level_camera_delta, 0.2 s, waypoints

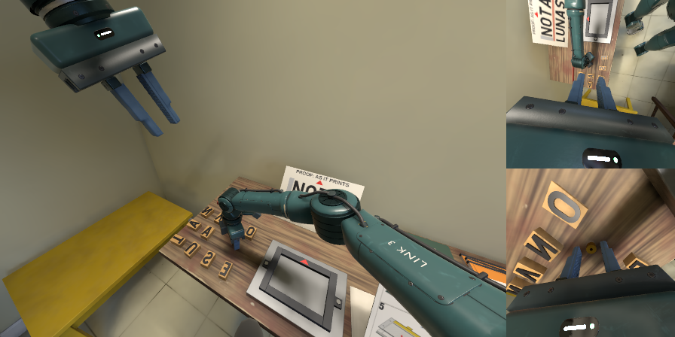R -69 570 388, 0 100 0, 39 0 -92, 36. L -140 78 258, 32 93 17, -55 33 -77, 24. Base. Camera 592, 0 54 84, 100 0 0

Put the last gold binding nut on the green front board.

R500507500500500500500 B500500500
